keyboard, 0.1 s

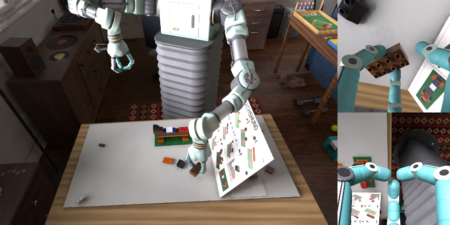R -252 565 915, 0 100 0, 46 -1 89, 10, tips 0 -13 133, 11 7 133, -11 6 133. L 86 835 545, 0 100 -1, 69 0 72, 44, tips 0 43 146, 21 -9 150, -22 -9 151. Base. Camera 906, -4 68 73, 100 5 0

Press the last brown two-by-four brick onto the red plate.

L> a4 r7 w23 e5 x15
